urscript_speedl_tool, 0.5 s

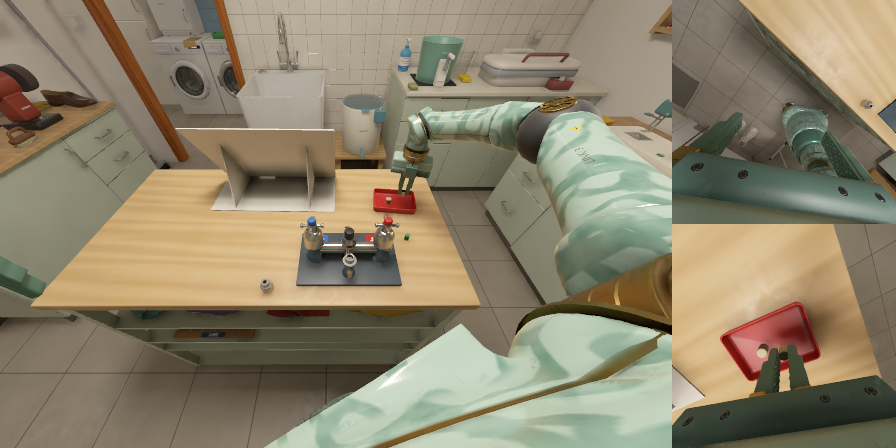R 222 473 571, -2 100 -1, 96 1 -28, 12. L -430 257 99, 0 100 0, 89 0 45, 110. Base. Head -27 48. Camera 538, 0 75 67, 100 0 0

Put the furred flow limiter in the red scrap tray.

speedl(in_tool([-0.001, 0.001, 0.003, 0.00, 0.00, 0.00]), a=5) # right
rq_move(255) # right
speedl(in_tool([0.000, 0.000, 0.000, 0.00, 0.00, 0.00]), a=5) # left
rq_move(0) # left
set_base([0.000, 0.000, 0.000])
set_head([0.00, 0.00])
